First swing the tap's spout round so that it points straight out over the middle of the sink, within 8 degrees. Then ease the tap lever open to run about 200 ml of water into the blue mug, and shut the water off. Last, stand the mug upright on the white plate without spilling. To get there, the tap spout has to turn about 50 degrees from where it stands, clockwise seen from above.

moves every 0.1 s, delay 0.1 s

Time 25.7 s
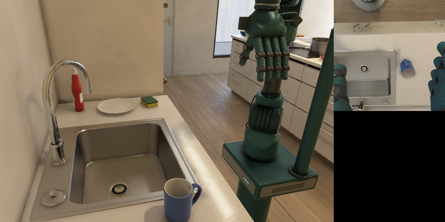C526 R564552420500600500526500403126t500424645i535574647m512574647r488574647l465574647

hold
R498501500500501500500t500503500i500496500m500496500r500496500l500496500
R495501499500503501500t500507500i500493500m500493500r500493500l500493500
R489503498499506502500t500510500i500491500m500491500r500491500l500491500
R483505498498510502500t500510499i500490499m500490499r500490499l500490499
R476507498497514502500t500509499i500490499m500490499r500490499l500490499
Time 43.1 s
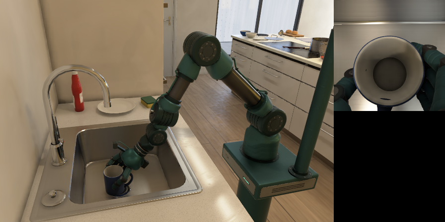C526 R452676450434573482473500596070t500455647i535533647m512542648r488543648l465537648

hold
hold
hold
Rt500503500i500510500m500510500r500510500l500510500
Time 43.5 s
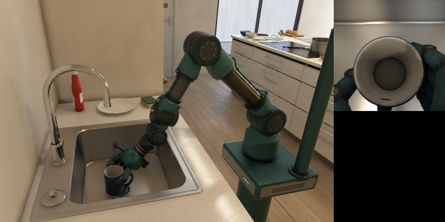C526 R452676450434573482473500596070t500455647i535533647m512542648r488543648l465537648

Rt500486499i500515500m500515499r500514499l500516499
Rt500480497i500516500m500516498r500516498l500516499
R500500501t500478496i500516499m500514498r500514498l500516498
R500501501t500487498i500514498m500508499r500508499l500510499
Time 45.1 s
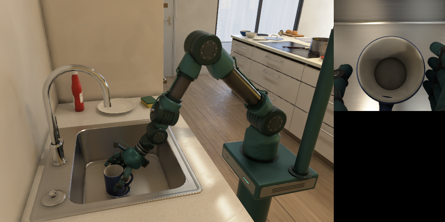C526 R452674450434573482473500596109t500435644i535561646m512563646r488564647l465562647

R518468507t500507500i500489500m500489500r500489500l500489500
R517462511499500499500t500506500i500489500m500489500r500489500l500489500
R510460518499499499500t500506500i500489500m500489500r500489500l500489500
R500459527498499499500t500507499i500488500m500489500r500489500l500489500
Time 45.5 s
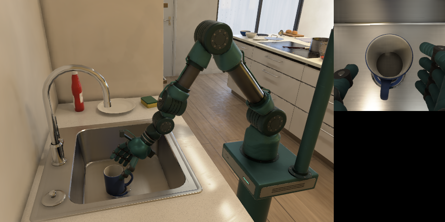C526 R459663453434573482473500596088t500443645i535548646m512550646r488550646l465549647

R490462532498498499500t500509499i500488500m500488500r500488500l500489500
R484463535498498499500t500510500i500488500m500488500r500488500l500488500
R479464534498497499500t500511500i500488500m500488500r500488500l500488500
R474463530497497499500t500511500i500495500m500489500r500488500l500489500
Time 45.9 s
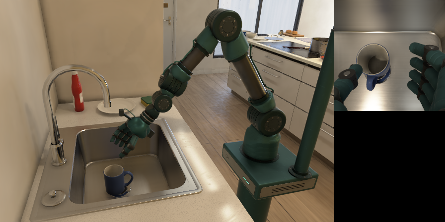C526 R456647465435573478471503596068t500450644i535534646m512536646r488537647l465536647

R469463521497498498500t500510500i500495500m500495500r500495500l500495500
R465463511497498498500t500511500m500496500r500495500l500496500
R462465500497498498500t500512500
R462469493497498498500t500512500r500498500
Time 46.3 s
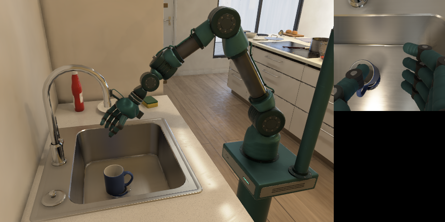C526 R444631474438574473468507594048t500461644i535526646m512527646r488527647l465526647

R461472486498499498500t500506499i500497500m500497500r500497500l500497500
R461474482498499498500t500501500i500499500m500499500r500499500l500499500
R463478481498499498500t500502500r500501500l500501500
R465483482498499498500t500504500i500499500m500499500r500499500l500500499
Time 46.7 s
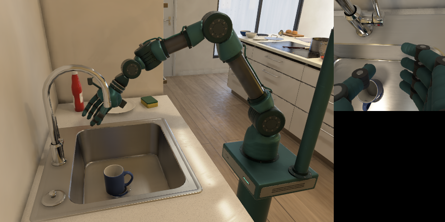C526 R428619469441575470466511593036t500470644i535524646m512524646r488524647l465524647

R467489483t500511497i500497499m500497499r500497499l500497499
R470494484t500502500i500501500m500501500r500501500l500501500
R473497486
R476500487499500500500
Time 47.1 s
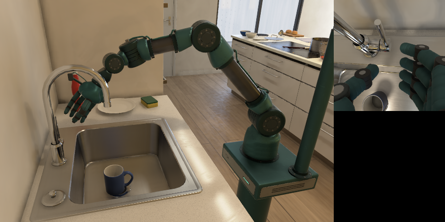C526 R415614462443576468466513593030t500475643i535523646m512523646r488523646l465523646

R478501488r500501500
R479503488
R482502490
R486503492
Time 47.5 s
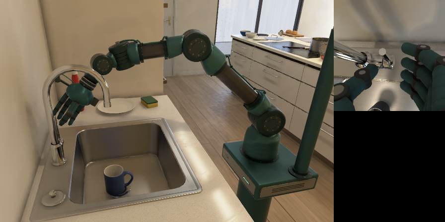C526 R406614457443576467466514593033t500473644i535525646m512525646r488525646l465525646

R491501495
R496501497
hold
hold
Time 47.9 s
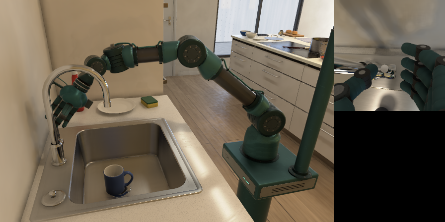C526 R402615454443576467466514593034t500473644i535525646m512525646r488525646l465525646

hold
Rt500513501i500492500m500493501r500493501l500493501
Ri500489499m500489499r500489499l500489499
Rt500513500i500489498m500489498r500489498l500489498
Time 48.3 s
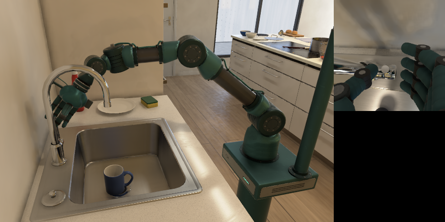C526 R402615454443576467466514593031t500475644i535523646m512524647r488524647l465524647

Rt500511499i500489497m500488497r500488497l500488497
Rt500510499i500489497m500489497r500489497l500489497
Rt500514497i500490497m500490497r500489497l500490497
Rt500517496i500492498m500491498r500490497l500491498
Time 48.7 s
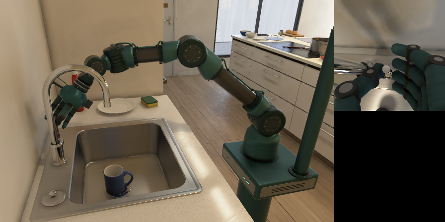C526 R402615454443575467466514593006t500485645i535509644m512510644r488510644l465510644

Rt500518495m500490497r500489497
Rt500521492m500489496r500488495
Rt500523489m500487494r500487494
Rt500523487i500499500m500487493r500486493
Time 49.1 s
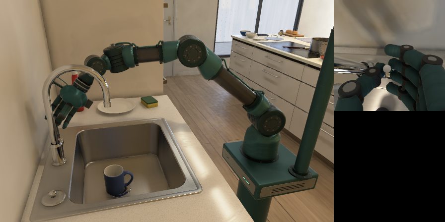C526 R402615454443576467465514593002t500487647i535502642m512506644r488508645l465501642

Rt500522488m500487493
Rt500521488
R500501502
R502501503
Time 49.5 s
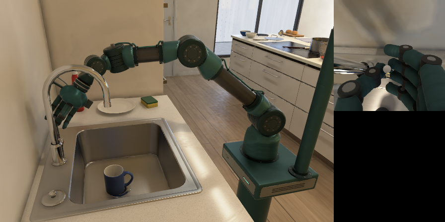C526 R402615454443576467465514593002t500487646i535501642m512506644r488508645l465501642

R505501503
R507501504500500500500
R508502504
R508502505
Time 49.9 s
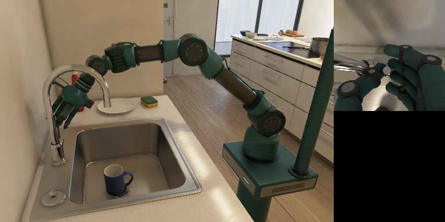C526 R403615454443575467465514593001t500487646i535501642m512505644r488508645l465501642

R508502505
R508502505
R506502504
hold
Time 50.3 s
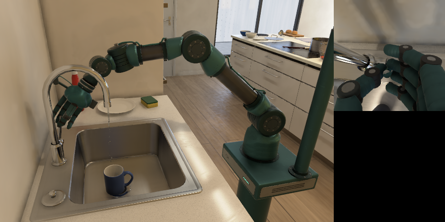C526 R406615455443575467465514593001t500487645i535501642m512503643r488508645l465501642

hold
hold
hold
hold
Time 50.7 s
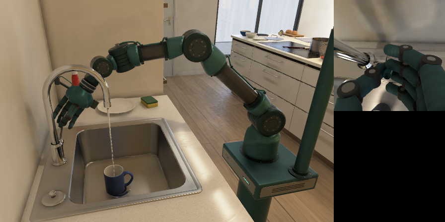C526 R407616455443575467465514593000t500487645i535501642m512502643r488509645l465501642

hold
hold
hold
hold
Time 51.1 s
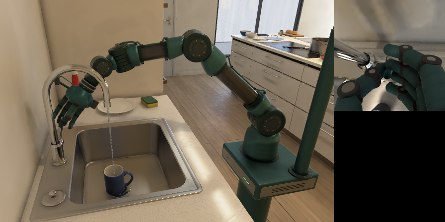C526 R407616455443575467465514593000t500487645i535501642m512502643r488509645l465501642

hold
hold
hold
hold
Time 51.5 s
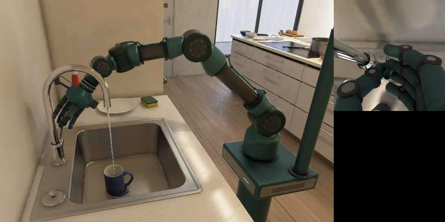C526 R407616455443575467465514593000t500487645i535501642m512502643r488509645l465501642

hold
hold
hold
hold
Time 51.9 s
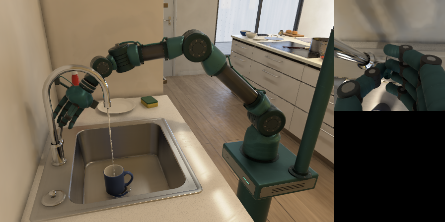C526 R407616455443575467465514593000t500487645i535501642m512502643r488509645l465501642

hold
hold
hold
hold
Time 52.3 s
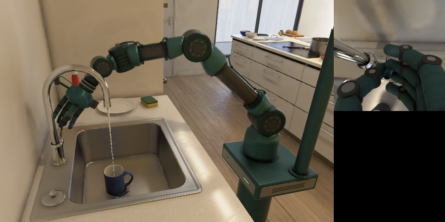C526 R407616455443575467465514593000t500487645i535501642m512502643r488509645l465501642

hold
hold
hold
hold
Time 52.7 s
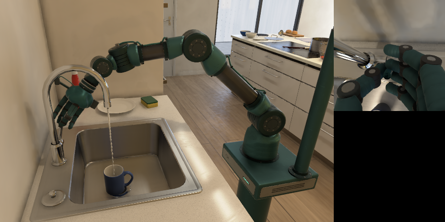C526 R407616455443575467465514593000t500487645i535501642m512502643r488509645l465501642

hold
hold
hold
hold
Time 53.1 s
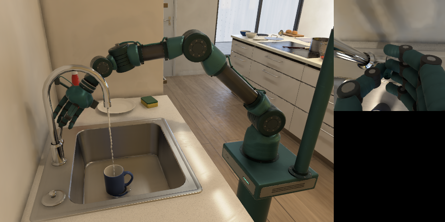C526 R407616455443575467465514593000t500487645i535501642m512502643r488509645l465501642

hold
hold
hold
hold
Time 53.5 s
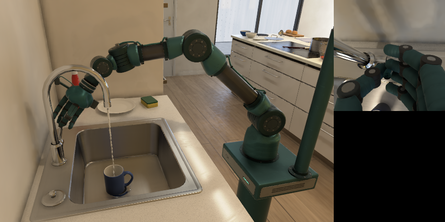C526 R407616455443575467465514593000t500487645i535501642m512502643r488509645l465501642

hold
hold
hold
hold
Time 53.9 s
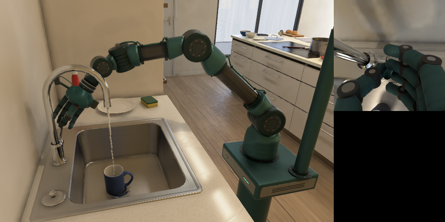C526 R407616455443575467465514593000t500487645i535501642m512502643r488509645l465501642

hold
hold
hold
hold
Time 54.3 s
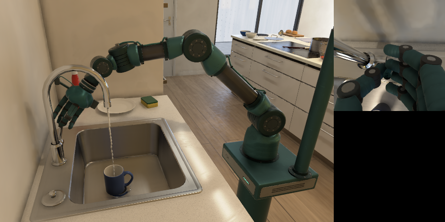C526 R407616455443575467465514593000t500487645i535501642m512502642r488509645l465501642

hold
hold
hold
hold
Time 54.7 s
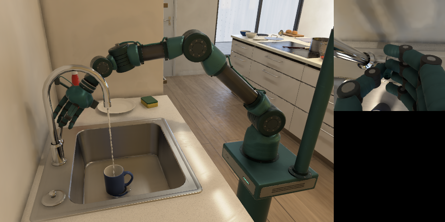C526 R407616455443575467465514593000t500487645i535501642m512502642r488509645l465501642

hold
hold
hold
hold
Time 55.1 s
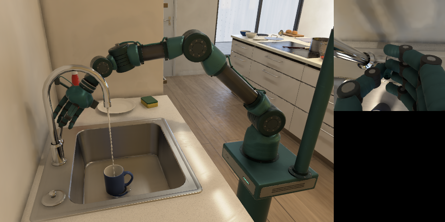C526 R407616455443575467465514593000t500487645i535501642m512502642r488509645l465501642

hold
hold
hold
hold
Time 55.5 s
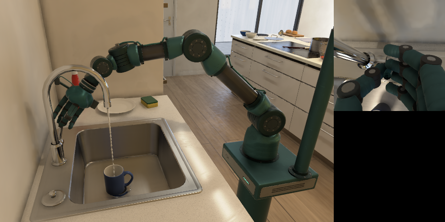C526 R407616455443575467465514593000t500487645i535501642m512502642r488509645l465501642

hold
hold
hold
hold
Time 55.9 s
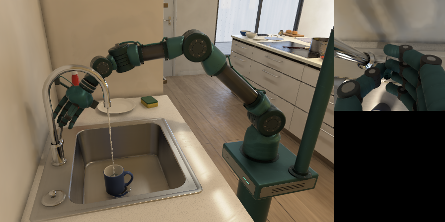C526 R407616455443575467465514593000t500487645i535501642m512502642r488509645l465501642

hold
hold
hold
hold
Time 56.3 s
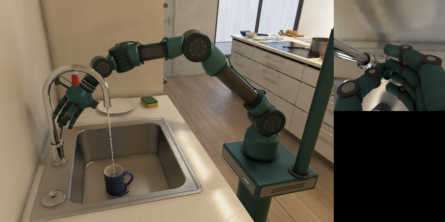C526 R407616455443575467465514593000t500487645i535501642m512502642r488509645l465501642

hold
hold
hold
hold
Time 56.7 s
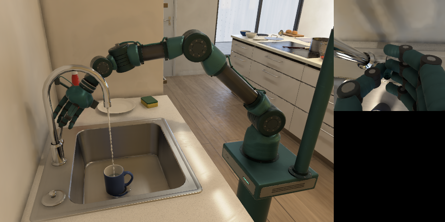C526 R407616455443575467465514593000t500487645i535501642m512502642r488509645l465501642

R498500502
R495499502
R492499501
R490499500
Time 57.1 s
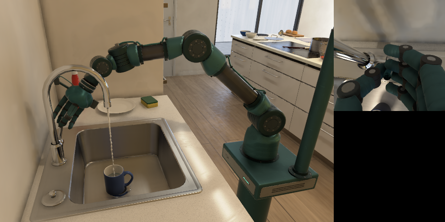C526 R407616455443576467465514593000t500487645i535501642m512501642r488509645l465501642

R489499500
R489499500
R489500500
R490500500t500504498m500499499r500488495
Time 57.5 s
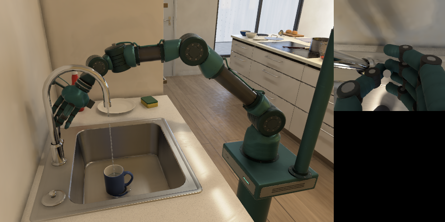C526 R403615454444576468465514593000t500487645i535501642m512501642r488509644l465501642

R493500501t500507498r500487495
Rt500510496m500498497r500487494
Rt500515494
Rt500519492m500496496r500487494
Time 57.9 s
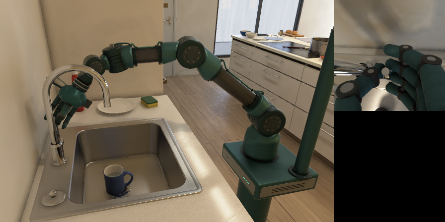C526 R401615454444576468465514593001t500485646i535501642m512502642r488507643l465501642

Rt500523489m500494496
hold
hold
Rt500507498m500497500r500490497
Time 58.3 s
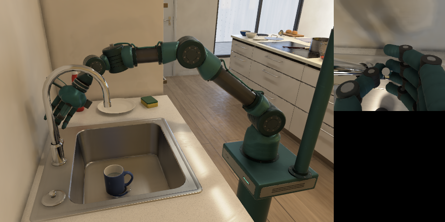C526 R401615454444576468465514593001t500486646i535501642m512502642r488507643l465501642

Rt500510496m500495500
Rt500514495m500494500
Rt500518492m500492498r500489496
Rt500522489m500492496r500488495
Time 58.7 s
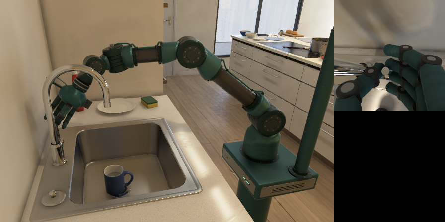C526 R401615454443576468465514593001t500485646i535501642m512502643r488507644l465501642

Rt500525487m500494496
hold
hold
Rt500505499m500500498r500491497
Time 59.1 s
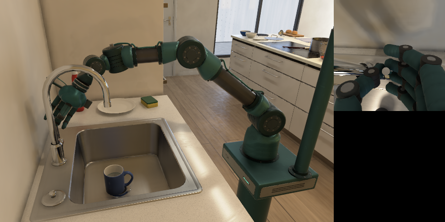C526 R401615454444576468465514593000t500486646i535501642m512501643r488507644l465501642

Rt500503499m500500499r500495498
Rt500501500m500499500r500499500
R499500501t500501499i500501500m500499500r500501500l500501500
R499500501t500501499m500500501r500501500
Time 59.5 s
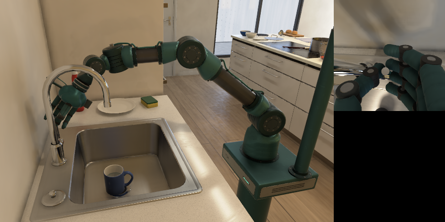C526 R401615454443576468465514593002t500484646i535501642m512502643r488507644l465501642

Rt500500499i500502500m500501500r500501500l500502500
Rt500500499i500502500r500501500l500502500
Rt500497499i500505500m500504500r500505500l500505500
Rt500494499i500512503m500512502r500511502l500512503
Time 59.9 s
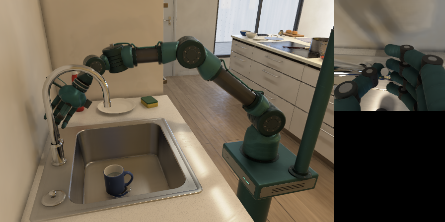C526 R401615454443576467465514593005t500482646i535502642m512503644r488509644l465502642

Rt500490498i500517504m500516502r500514502l500516504
Rt500489498i500518504m500516502r500515502l500518503
Rt500489499i500517502m500516501r500514501l500517502
Rt500489500i500515501m500515501r500513501l500515501
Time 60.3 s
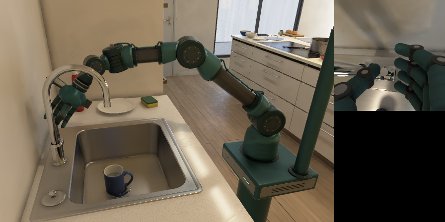C526 R401615454443576467466514593026t500475645i535518645m512517646r488523646l465518645

Rt500489500i500514500m500514500r500513500l500514500
Rt500488500i500513500m500513500r500512500l500513500
Rt500487500i500512500m500513500r500512500l500512500
Rt500487500i500512500m500512500r500512500l500512500
